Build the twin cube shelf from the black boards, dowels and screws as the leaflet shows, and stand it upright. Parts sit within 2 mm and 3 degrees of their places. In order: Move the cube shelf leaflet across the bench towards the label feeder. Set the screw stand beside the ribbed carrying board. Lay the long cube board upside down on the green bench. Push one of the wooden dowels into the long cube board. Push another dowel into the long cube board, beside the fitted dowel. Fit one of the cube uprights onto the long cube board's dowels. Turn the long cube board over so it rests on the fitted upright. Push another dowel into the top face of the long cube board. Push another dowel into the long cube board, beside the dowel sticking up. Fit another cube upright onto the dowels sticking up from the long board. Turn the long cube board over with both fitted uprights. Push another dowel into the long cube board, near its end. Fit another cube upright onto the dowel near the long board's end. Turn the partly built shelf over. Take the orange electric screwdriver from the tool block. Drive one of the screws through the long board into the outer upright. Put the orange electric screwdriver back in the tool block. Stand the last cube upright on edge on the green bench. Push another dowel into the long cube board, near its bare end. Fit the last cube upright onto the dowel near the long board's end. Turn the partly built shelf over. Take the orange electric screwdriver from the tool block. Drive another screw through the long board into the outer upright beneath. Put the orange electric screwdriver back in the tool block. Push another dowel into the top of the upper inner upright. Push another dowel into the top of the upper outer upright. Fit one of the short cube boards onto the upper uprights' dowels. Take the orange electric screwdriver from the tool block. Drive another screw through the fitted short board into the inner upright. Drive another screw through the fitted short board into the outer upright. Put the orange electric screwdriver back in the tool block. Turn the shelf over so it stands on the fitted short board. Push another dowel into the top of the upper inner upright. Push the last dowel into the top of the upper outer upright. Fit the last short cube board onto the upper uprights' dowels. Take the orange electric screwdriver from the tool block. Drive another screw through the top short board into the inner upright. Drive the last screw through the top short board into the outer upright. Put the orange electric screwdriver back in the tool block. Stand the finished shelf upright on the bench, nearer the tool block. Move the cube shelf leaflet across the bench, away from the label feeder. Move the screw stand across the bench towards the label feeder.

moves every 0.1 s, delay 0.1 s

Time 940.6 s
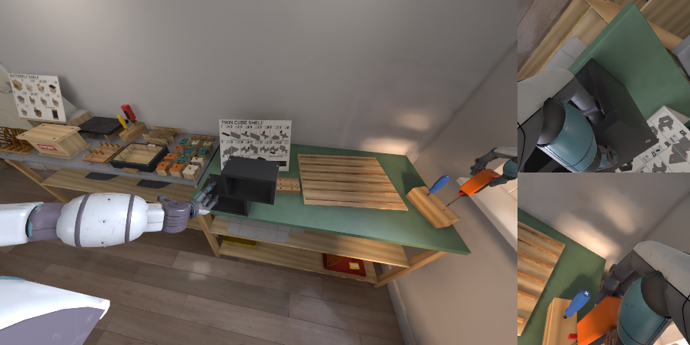C545 R708618361502600509524491597032t499530650i532577653m508588655e665568223 L445656378540500592500400500010t521465654i530435653m506434653e341574284

hold
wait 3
R500498501
hold
hold
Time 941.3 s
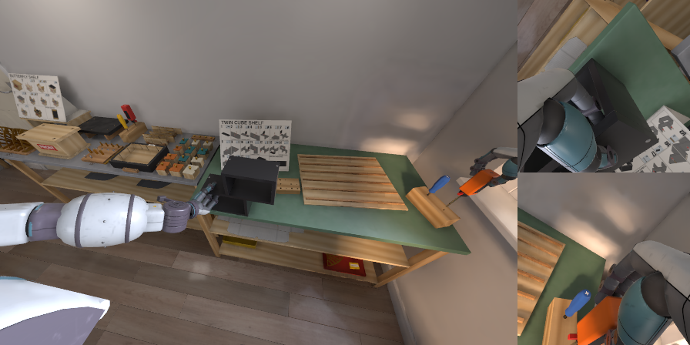C545 R708618361502600509524491597032t499530650i532577653m508588655e665568224 L445656378540499592500400500010t521465654i530435653m506434653e341574284

hold
R500501500500501500500
R500504500500502500500
R500508499500503500500
R500509499
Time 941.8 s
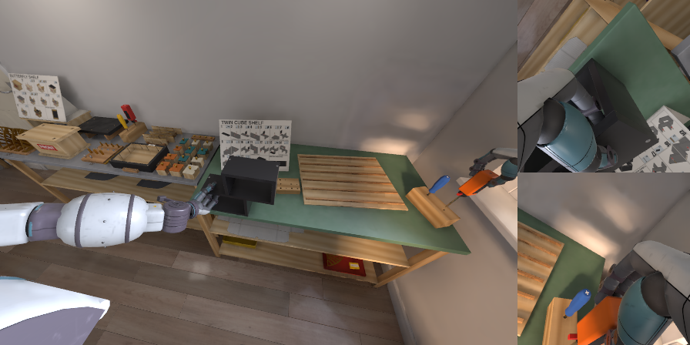C545 R708620361502600509526491596032t499530650i532577653m508588655e665568223 L445656378540499592500400500010t521465654i530435653m506434653e341574284

R500508500500501499500
R500507500
R500507500
R500506500
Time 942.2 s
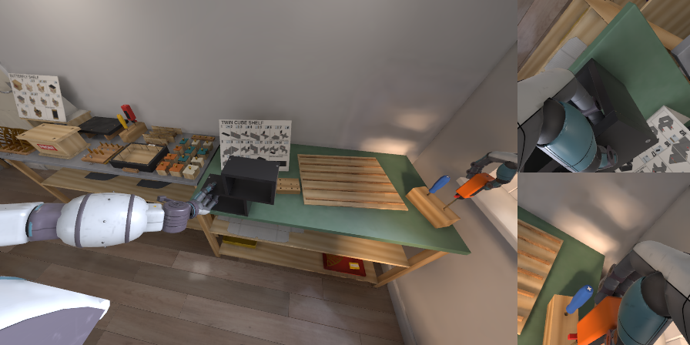C545 R708623361503600509527491596032t499530650i532577653m508588655e665569223 L445656378540500592500400500010t521465654i530435653m506434653e341574284

R500505500
R500504500
hold
hold
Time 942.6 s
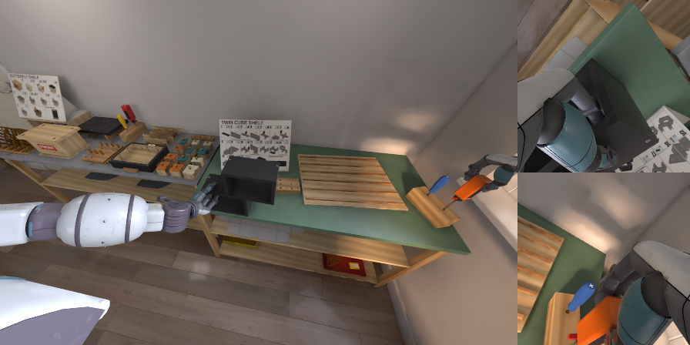C545 R708625361503600509527491596032t499530650i532577653m508588655e665570223 L445656378540499592500400500010t521465654i530435653m506434653e341574284

hold
R500502500
R500507500e500499500
R500515500e499501500
R500520500
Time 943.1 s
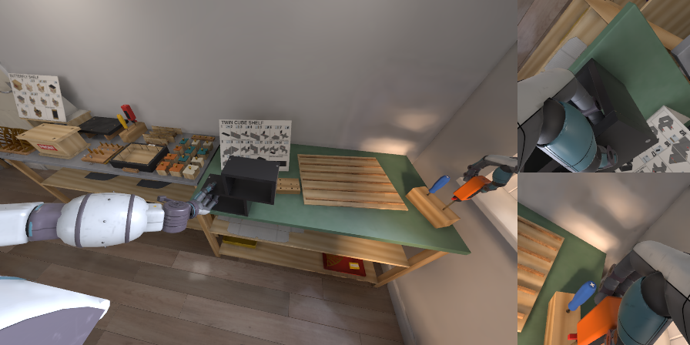C545 R708628361503600509527491596032t499530650i532577653m508588655e665570224 L445656378540499592500400500010t521465654i530435653m506434653e341574284

R499524500
R499522500
R500516500
R500509501
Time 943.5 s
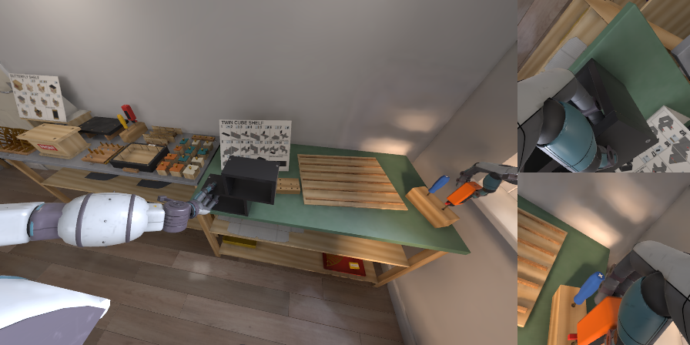C545 R708637361503600509527491596032t499530650i532577653m508588655e664573225 L445657378540500592500400500010t521465654i530435653m506434653e341574284

R499504500
R499501500
hold
hold
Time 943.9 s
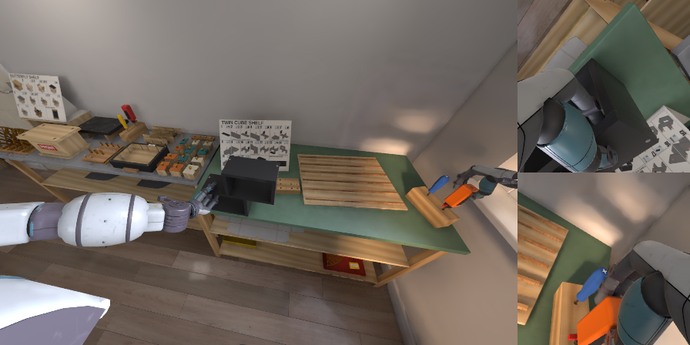C545 R708639361503600509527491596032t499530650i532577653m508588655e664574225 L445657378540499592500400500010t521465654i530435653m506434653e341574284

R500501500t506520496i499491497m500491497 Lt499491498i499506498m500501500
Rt500499500i500499500m500499500 Lt500499500i500500501m500501500
Ri500501500m500501500 Lt500501500i500499500m500499500
hold
Rt501501500i500501500m500501500 Lt500500499i500499499m500498499
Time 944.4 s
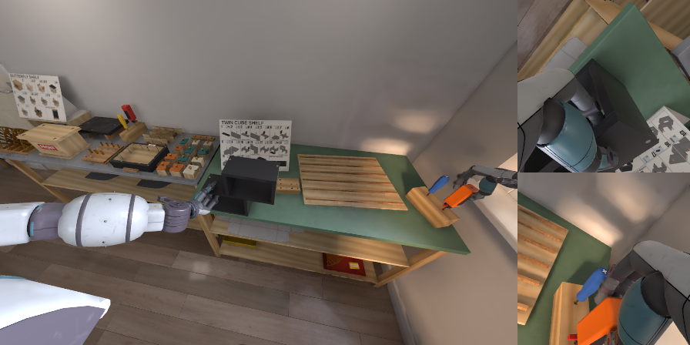C545 R708639361503600509527491596035t498528650i532577654m508588655e664574225 L445657378540500592500400500013t521467655i530434654m506434653e341574284

Rt501500500i500501500m500501500 Li500498500m500498500
Rt502496500i500506500m500505500 Lt500503499i500494500m500494500
Rt513492502i499514500m499509499 Lt500504499i500487501m500488502
Rt519490503i499517501m498511499 Lt501507499i500484501m500485502
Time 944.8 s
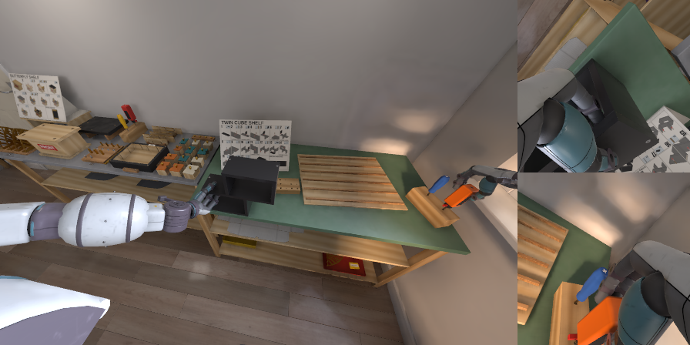C545 R708639361503600509527491596039t499527650i532580654m508591655e664574225 L445657378540500592500400500017t521468654i530432653m506431652e341574284

Rt517491503i498515501m498510499 Lt501506499i500484501m500485501
Rt510492502i499512501m499509500 Lt501507500i500486501m500487501
Rt505491501i499511500m500509500 Lt500505500i500490500m500490500
Rt503490500i500511500m500510500 Lt500503500i500494500
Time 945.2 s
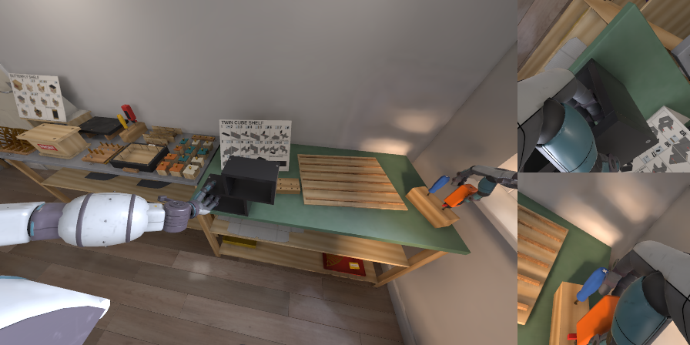C545 R708639361503600509527491596066t518516653i530599655m506604654e664574225 L445657378540500592500400500042t521475653i530413654m506413654e341574284

Rt502489500i500511500m500511500 Lt500500501
Rt501489500i500511500m500511500 Lt500499500
Rt500489500i500511500m500511500
Rt500489500i500511500m500511500
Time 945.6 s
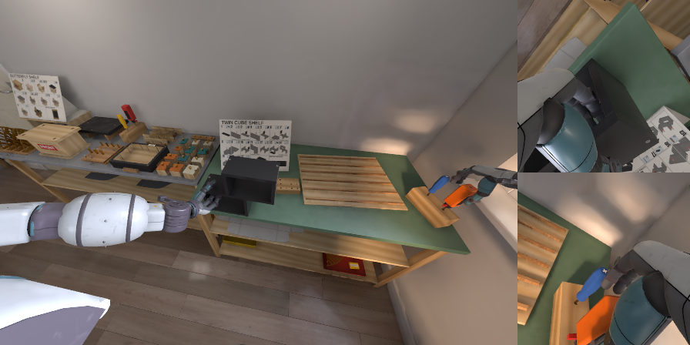C545 R708639361503600509527491596095t521501653i530615655m506618655e664574225 L445657378540500592500400500050t521477653i530407654m506407654e341574284

Rt500490500i500509500m500510500
Ri500506500m500506500
Ri500505499m500502500
Ri500506498m500499500
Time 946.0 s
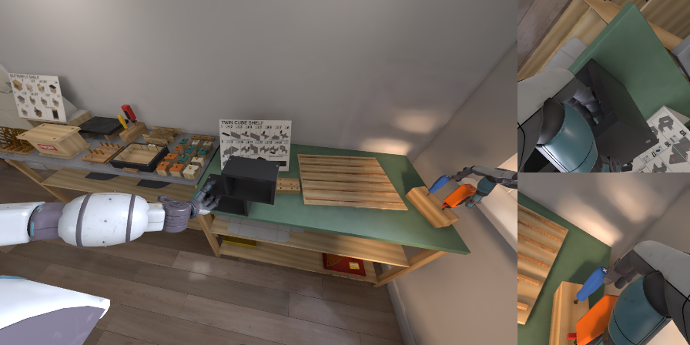C545 R708639361503600509527491596116t521490653i530623656m506629655e664574225 L445657378540500592500400500050t521477653i530407654m506407654e341574284

Ri500506498m500498500
R500499501i500507498 L500500499
R500496501i501508497 L499500497
R500489501i501509497 L496500492
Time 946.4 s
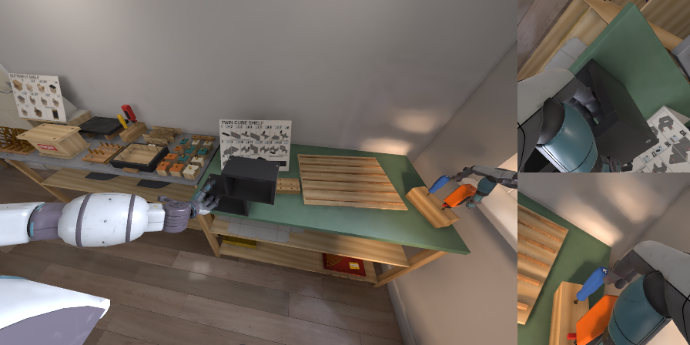C545 R708639361503600509527491596116t521490653i529624655m506627655e664574224 L445657378540500592500400500050t521477653i530407654m506407654e341574284

R500481501 L493500486
R499473501i500502500 L490500479
R498466500501500501500i500497501 L488500472
R492464500501499502500i500495502 L485499466
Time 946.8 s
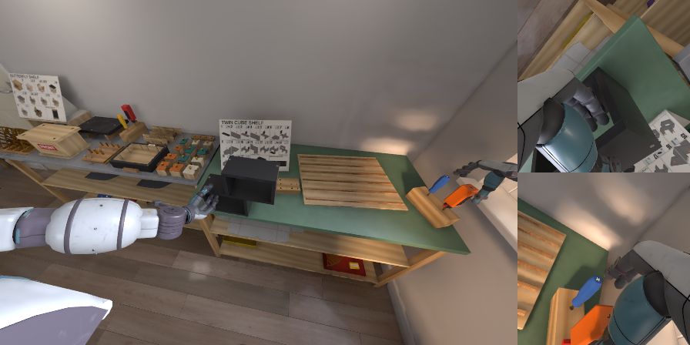C545 R707630361503600509527491596119t521490653i530631653m506627655e664572224 L442657371540500592500400500050t521477653i530407654m506407654e339572280

R482469499501497504500 L484497461
R470477500501495507500 L483496461
R459485501501494509500 L484496464
R451490501501492511500e502494493 L487496472
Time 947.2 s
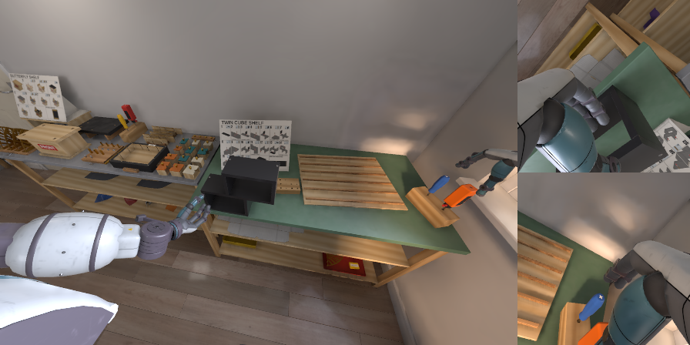C545 R698619362496599511523490597117t521490653i530626655m506627655e666567221 L435656356540500592500400500050t521477653i530407654m506407654e334567271

R447494502501492512500e501496494 L491497481
R447494502501492513500e500500496 L496498489
R447494503501492513500e500502501
R447495504500492513500 L500500499
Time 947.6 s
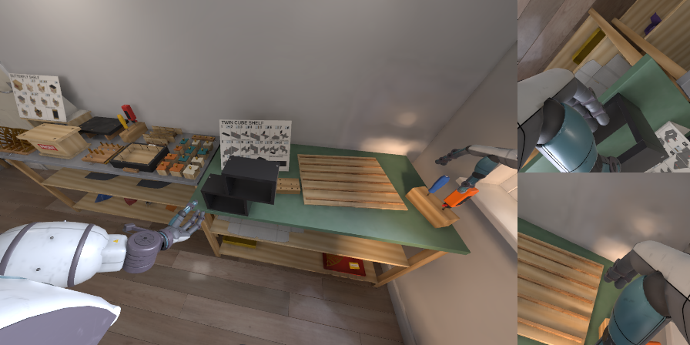C545 R673615362477597511512492599117t521490653i530627655m506627655e666566219 L432654348540500592500400500050t521477653i530407654m506407654e331562265

R447495505499493512500
R447494505498494512500
R447494506497494512500
R448493507495495512500
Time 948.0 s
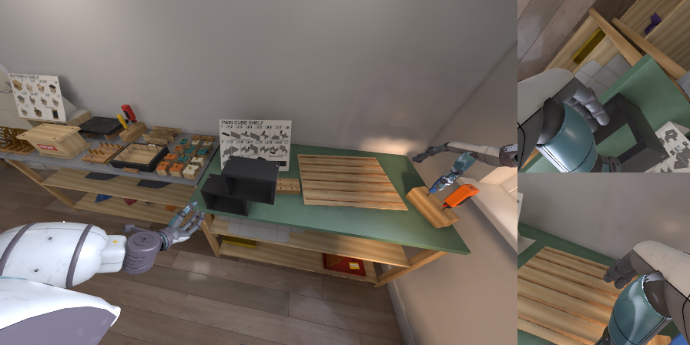C545 R654613364463593507505495600117t521490653i530627655m506627655e666568220 L432654348540500592500400500050t521477653i530407654m506407654e331562264

R448492509494495511500
R448493510494496511500
R447494510493496510500e493511525
R447492511492497509500
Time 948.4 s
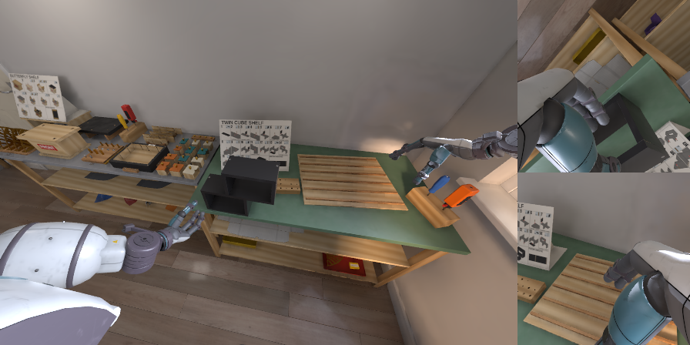C545 R632610367449586497499503600117t521490653i530627655m506627655e663574228 L432654348540500592500400500050t521477653i530407654m506407654e330562264

R448491511492498508500
R447494511491499507500 L500501499499500500500
R447493511491499505500 L500500500
R447492512491499504500
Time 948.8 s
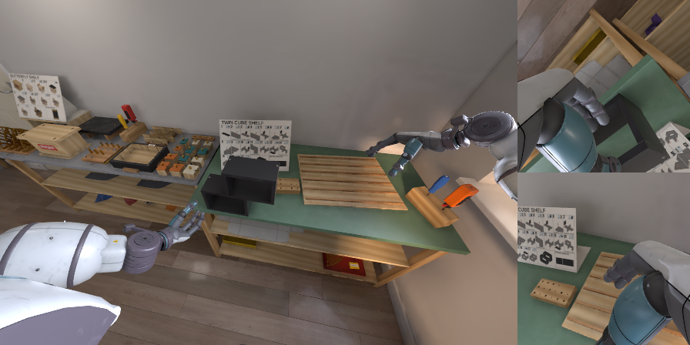C545 R610606371441579485495515599117t521490653i530627655m506627655e660578240 L432654348540500592500400500050t521477653i530407654m506407654e331562265

R446493511491500503500e488505533
R445494510492501502500
R444493510493501500500
R444493509494501498500
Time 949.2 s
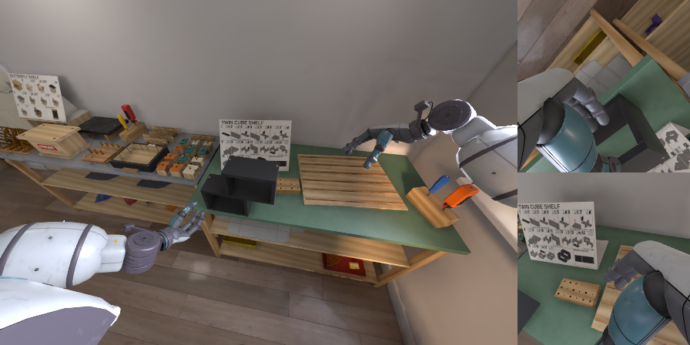C545 R587603375438574476495527596117t521490653i530627655m506627655e655581253 L432654348540500592500400500050t521477653i530407654m506407654e330562264

R443494508495501496500
R443494507497502495500
R442495506498502494500e482497533
R442495504499502493500
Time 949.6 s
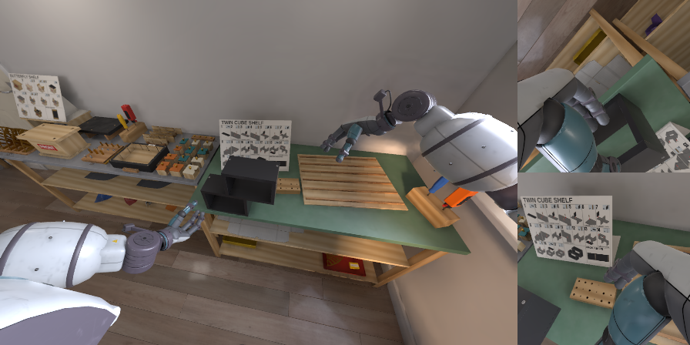C545 R561601378442577472499534594117t521490653i530627655m506627655e646582270 L432654348540500592500400500050t521477653i530407654m506407654e330562264

R442495503501502491500
R441497501502502490500
R440496501503502489500
R440497500504501489500
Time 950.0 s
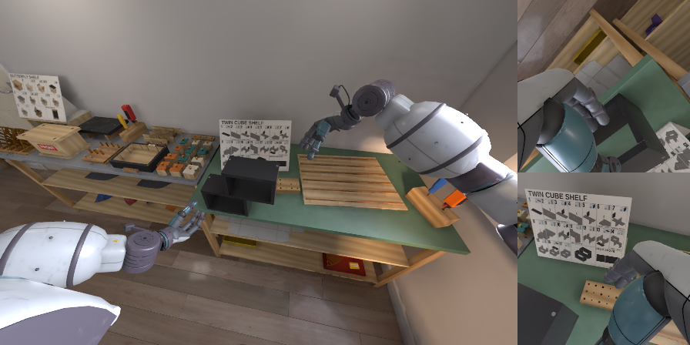C545 R537600379452584475507532594117t521490653i530627655m506627655e635581285 L432654348540500592500400500050t521477653i530407654m506407654e330562264

R440497499505501488500e467491539
R441498498506501487500e463489540
R440497497507502486500e458488541 L500500500
R440499496508502486500e453488541
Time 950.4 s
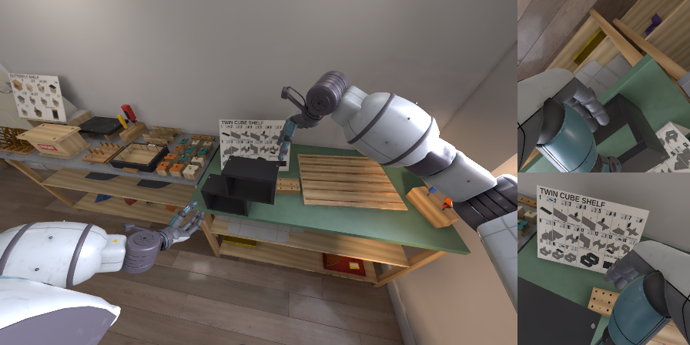C545 R516599379466592481513524596117t521490653i530627655m506627655e625578298 L432654348540500592500400500050t521477653i530407654m506407654e330562264

R439499496508501485500e448486540
R440500496508501485500e443485539
R440500496509501485500e440483536
R446506496508500486500e443487529
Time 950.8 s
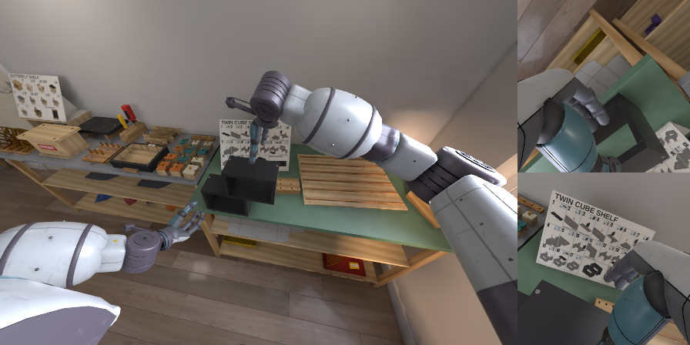C545 R493599378485599492519510598117t521490653i530627655m506627655e604573314 L432654348540500592500400500050t521477653i530407654m506407654e330562264

R455511496507500488500e451492521
R469516497505500492500e465499513
R483520498502500496500e481505506
R494516500501500499500
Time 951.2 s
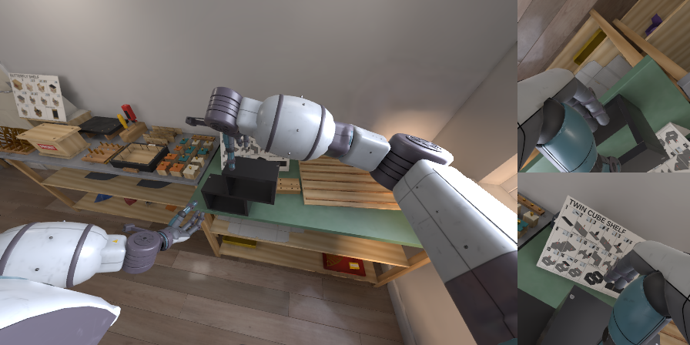C545 R477604377500600501520499598117t521490653i530627655m506627655e584569323 L432654348540500592500400500050t521477653i530407654m506407654e331562264

R500509500
R500504499
R500501499500500500500
hold
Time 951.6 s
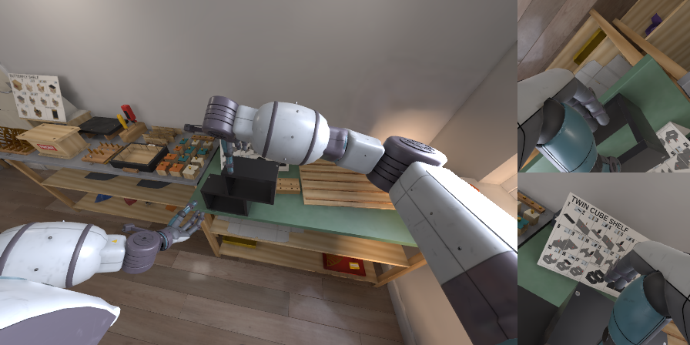C545 R476608377500600501520499598117t521490653i530627655m506627655e582571324 L432654348540500592500400500050t521477653i530407654m506407654e330562264

hold
hold
hold
hold
L500500501
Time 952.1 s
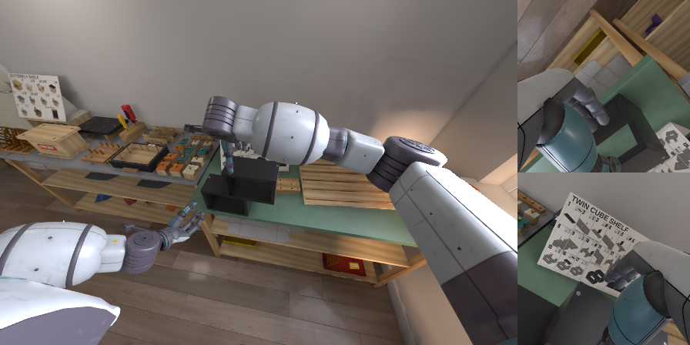C545 R476608377500600501520499598117t521490653i530627655m506627655e582571324 L432654348540500592500400500050t521477653i530407654m506407654e330562264

R500500500
hold
hold
R501503500
R501506500
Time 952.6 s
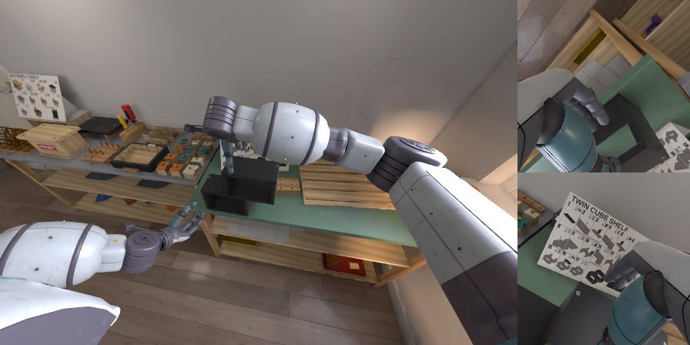C545 R476608377500600501520499598117t521490653i530627655m506627655e582571323 L432654348540500592500400500050t521477653i530407654m506407654e330562264

R501510501
R501513501
R501515501500501499500
R501515500
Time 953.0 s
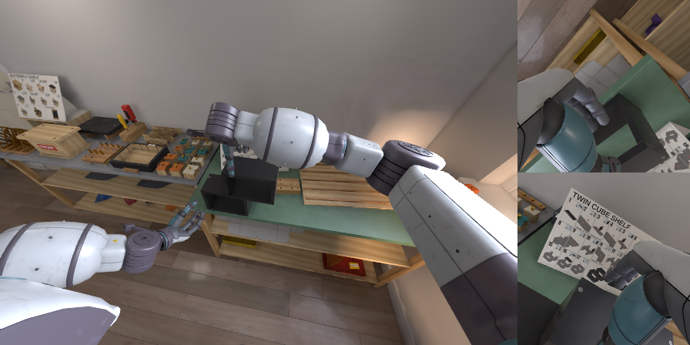C545 R476612377500600501520499598117t521490653i530627655m506627655e582573323 L432654348540500592500400500050t521477653i530407654m506407654e330562264

R500514500
R500513500
R500510500
R500507500e501500499
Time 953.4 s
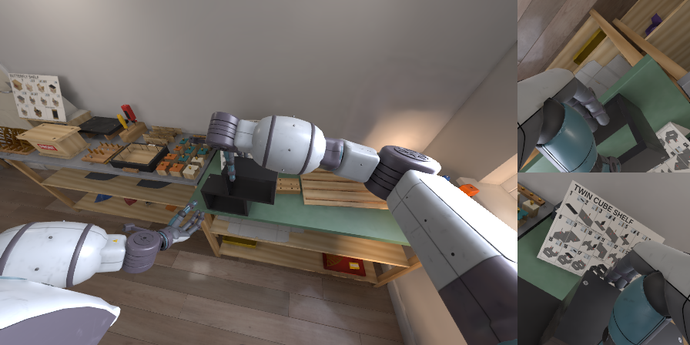C545 R477618377501600501521499598117t521490653i530627655m506627655e582576322 L432654348540500592500400500050t521477653i530407654m506407654e331562264

R500504500
hold
hold
R500501500
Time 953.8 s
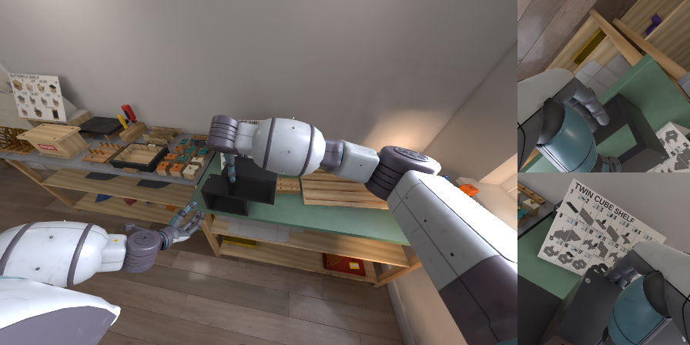C545 R477619377501600501521499598117t521490653i530627655m506627655e582577322 L432654349540500592500400500050t521477653i530407654m506407654e331562265

R500500500
hold
Rt500504501m500499500
Rt500507501i500496500m500495500
hold
Rt501500500i500496500m500495500
Rt500499500i500502500m500495500
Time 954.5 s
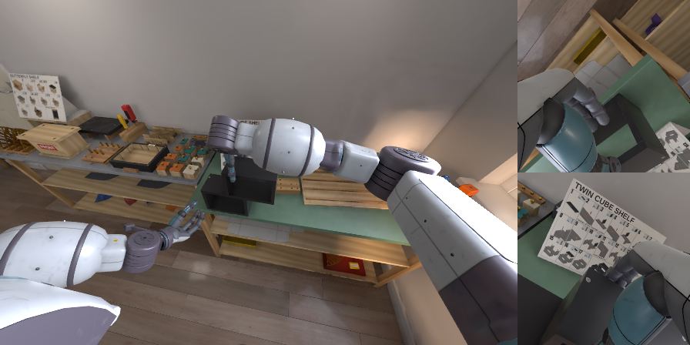C545 R476620377501600501521498598110t521493653i530623655m506623655e582577322 L432654349540500592500400500050t521477653i530407654m506407654e331562265

Rm500495500
Rt500510502i500495501m500499500
Rt500528503i499482502m500494500
Rt501544501i499472502m500488500
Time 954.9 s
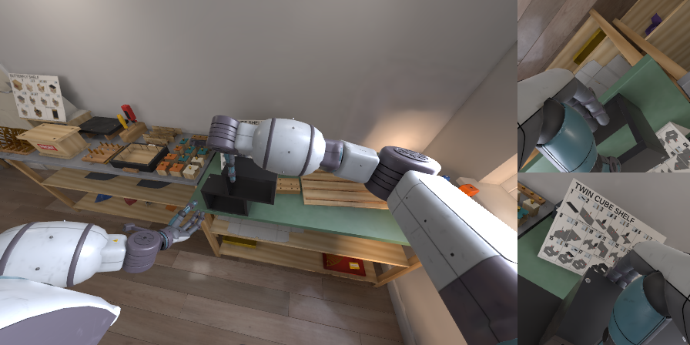C545 R476620377501600501521499598109t521493653i530622655m506621655e582577322 L432654349540500592500400500050t521477653i530407654m506407654e331562264

Rt502547500i499472502m500485500
Rt502546499i499472501m500484500
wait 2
R500498501501500500500
R500497501
R500494501
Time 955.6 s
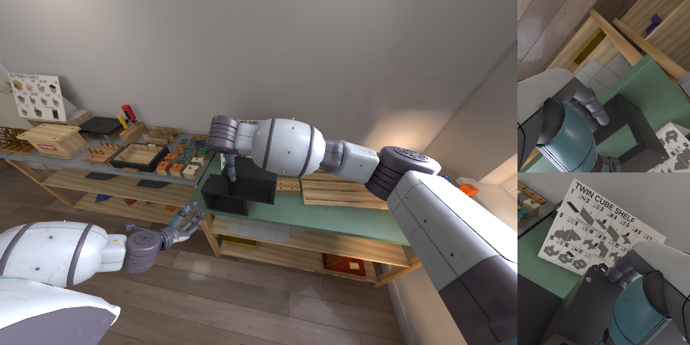C545 R476620377501600501521498598104t521496654i529620655m506621655e582577322 L432654349540500592500400500050t521477653i530407654m506407654e331562264

R500490501
R500485500
R500480499
R505474497
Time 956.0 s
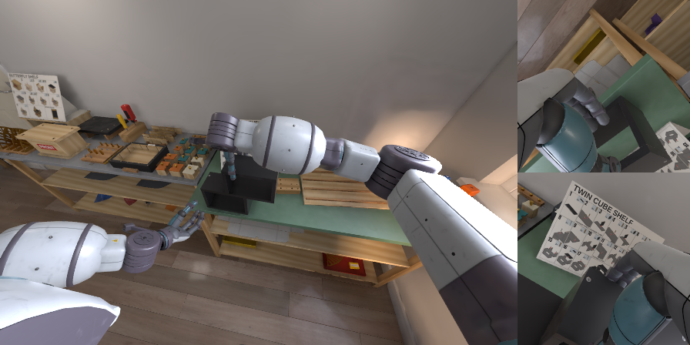C545 R477617377501600502521498598104t522497654i529620655m506621655e582576322 L432654348540500592500400500050t521477653i530407654m506407654e331562264

R511475496
R523480496e522490495
R534487495500499500500e533493490
R544488493t500544499i500471502e542494485
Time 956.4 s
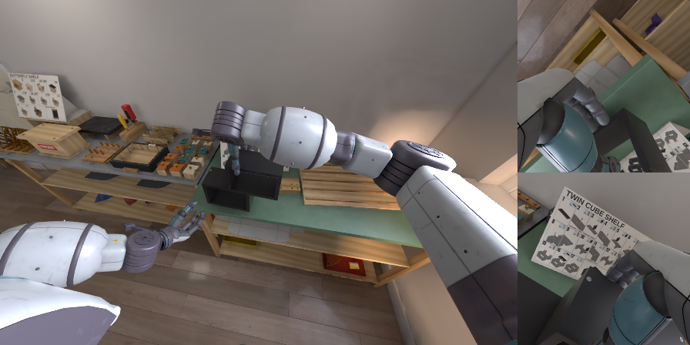C545 R483610376501600502520498598104t522497654i529620655m506621655e587573321 L433654349540500592500400500050t521477653i530407654m506407654e331562264

R551489491499499500500e547495480
R553491490499499500500e549495477
R553492491e549495474
R552493491500499500500e547495472
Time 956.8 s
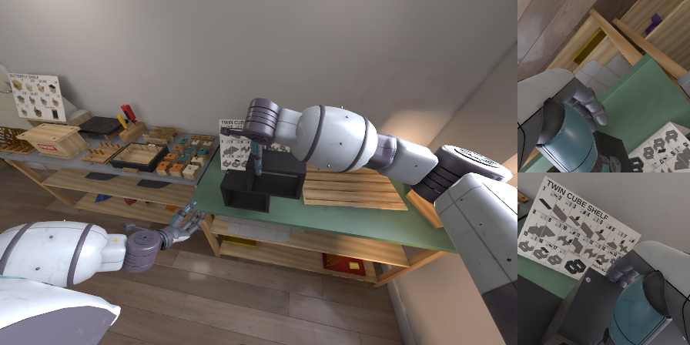C545 R506607372501600502519498598104t521497654i530620655m506621655e610571311 L432654348540500592500400500050t521477653i530407654m506407654e330562264

R552492492e546494469
R552493491499499500500e545493467
R553494491499499500500e544493465
R553494490e542493463
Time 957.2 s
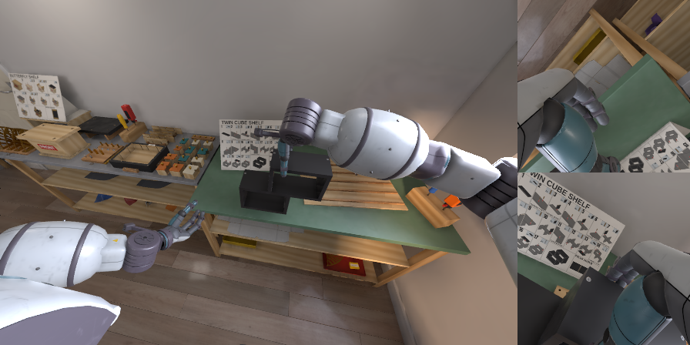C545 R527606369501600502517498599104t521497654i530621655m506621655e629569297 L432654348540500592500400500050t521477653i530407654m506407654e331562264

R552495491500499500500e540493461
R552494491500499500500e538491459
R552496491e536491457 L500500499
R552496491499499500500e533491456
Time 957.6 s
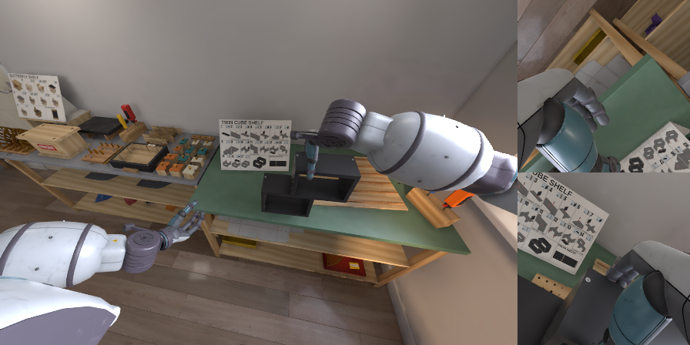C545 R549606365501600502515498599104t521497654i530620655m506621655e644566280 L432654348540500592500400500050t521477653i530407654m506407654e330562264

R552496491500499500500e531490454
R552497491500499500500e528490454
R553498491e526490454
R553498491500499500500e523490454
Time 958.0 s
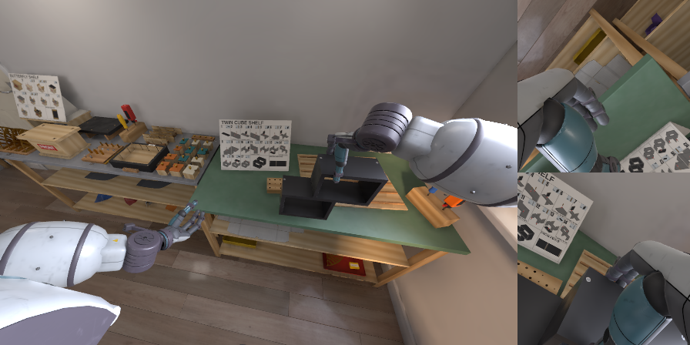C545 R568606363501600502514498599104t521497654i530621655m506621655e653564266 L432654349540500592500400500050t521477653i530407654m506407654e330562264

R552498491e520489455
R552497491e517488455
R552498491500499500500e515488456
R551500491t502543499e513489458
